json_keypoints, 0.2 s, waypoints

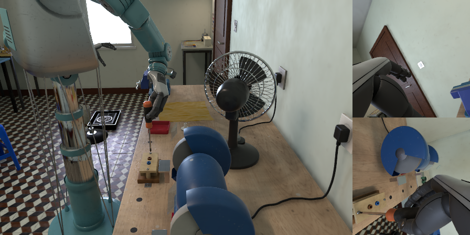R 117 -548 202, -49 11 -87, -23 -97 1, 22, tips 15 28 124, 21 64 125, 4 66 125. L 365 305 223, 71 -22 -67, -70 -10 -71, 96, tips 15 12 123, 21 -106 124, 4 -106 125. Base. Camera -335 -1312 577, 54 74 -41, 80 -60 -2
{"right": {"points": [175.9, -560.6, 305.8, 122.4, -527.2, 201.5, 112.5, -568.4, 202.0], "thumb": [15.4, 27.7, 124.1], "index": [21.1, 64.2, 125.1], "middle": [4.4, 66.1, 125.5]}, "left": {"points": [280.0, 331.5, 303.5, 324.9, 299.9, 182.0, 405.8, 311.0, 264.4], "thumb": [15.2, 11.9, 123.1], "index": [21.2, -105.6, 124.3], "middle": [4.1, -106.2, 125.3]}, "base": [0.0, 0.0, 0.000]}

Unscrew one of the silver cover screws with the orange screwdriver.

{"right": {"points": [175.8, -560.3, 298.5, 120.5, -534.4, 194.3, 114.2, -560.8, 194.6], "thumb": [17.1, 47.6, 118.2], "index": [19.8, 50.4, 120.9], "middle": [4.8, 60.9, 123.7]}, "left": {"points": [279.9, 331.5, 303.6, 324.8, 299.9, 182.2, 405.6, 311.0, 264.6]}, "base": [-0.1, -0.2, 0.000]}
